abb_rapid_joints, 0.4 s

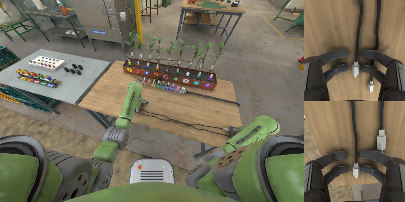R joints 59 -10 52 62 48 -132 10, 293 -555 797, 0 0 -100, 93 -36 0, 23, tips 18 -20 130, 18 20 130, -18 20 130, -18 -20 130. L joints -11 2 48 51 45 -127 33, 537 108 797, 0 0 -100, -92 39 0, 24, tips 19 20 130, 18 -20 130, -18 -20 130, -18 20 130. Torso joints 685. Base. Head 0 55. Camera 103 0 1521, 57 0 -82, 0 -100 0
T_ROB_R: MoveAbsJ [59.5,-9.9,52.2,62.5,48.4,-131.9,9.9], vmax, fine, tool0;
T_ROB_R: g_MoveTo 23.4;
T_ROB_R: Set_thumb [18.2,-19.8,130.0];
T_ROB_R: Set_index [18.4,19.5,130.1];
T_ROB_R: Set_middle [-18.4,19.9,130.0];
T_ROB_R: Set_ring [-18.4,-19.7,130.0];
T_ROB_L: MoveAbsJ [-11.1,2.2,47.9,51.3,44.9,-126.6,33.0], vmax, fine, tool0;
T_ROB_L: g_MoveTo 23.8;
T_ROB_L: Set_thumb [18.6,20.0,130.1];
T_ROB_L: Set_index [18.4,-19.9,130.1];
T_ROB_L: Set_middle [-18.4,-19.9,130.0];
T_ROB_L: Set_ring [-18.4,19.8,130.0];
Set_torso [685.2];
Set_base [0.0,0.0,0.0];
Set_head [0.1,54.9];

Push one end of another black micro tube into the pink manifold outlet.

T_ROB_R: MoveAbsJ [59.3,-9.5,51.2,62.3,47.6,-130.9,9.3], vmax, fine, tool0;
T_ROB_R: g_MoveTo 14.1;
T_ROB_R: Set_thumb [18.2,-13.9,130.7];
T_ROB_R: Set_index [18.4,15.7,130.9];
T_ROB_R: Set_middle [-18.4,16.1,131.0];
T_ROB_R: Set_ring [-18.4,-15.4,130.8];
T_ROB_L: MoveAbsJ [-11.1,2.9,46.8,50.8,44.2,-125.6,32.3], vmax, fine, tool0;
T_ROB_L: g_MoveTo 17.4;
T_ROB_L: Set_thumb [18.6,16.9,130.9];
T_ROB_L: Set_index [18.4,-15.9,130.9];
T_ROB_L: Set_middle [-18.4,-15.9,130.9];
T_ROB_L: Set_ring [-18.4,15.7,130.7];
Set_torso [684.2];
Set_base [-0.1,-0.1,0.0];
